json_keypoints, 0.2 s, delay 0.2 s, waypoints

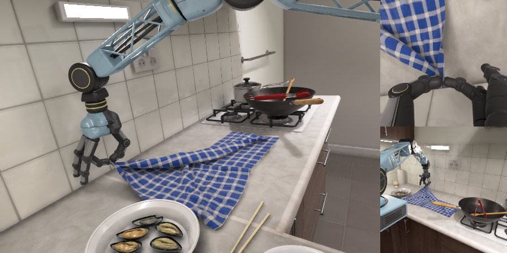R 931 313 75, 6 -2 -100, 27 96 0, 0, tips 0 -14 158, 30 95 176, 0 9 160, -30 95 176. Camera 310 746 390, 53 -79 -31, -84 -52 -12
{"arm": {"points": [924.0, 315.3, 194.6, 928.6, 303.3, 74.9, 934.0, 322.7, 74.8], "thumb": [0.0, -14.4, 158.2], "index": [30.3, 94.8, 176.4], "middle": [0.0, 9.0, 160.2], "ring": [-30.3, 94.7, 176.0]}}

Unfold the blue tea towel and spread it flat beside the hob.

{"arm": {"points": [948.0, 351.2, 153.3, 955.3, 339.8, 33.6, 957.7, 359.7, 33.6], "thumb": [0.0, -6.5, 154.1], "index": [30.3, 95.5, 176.0], "middle": [0.0, -3.6, 153.6], "ring": [-30.3, 95.2, 175.5]}}
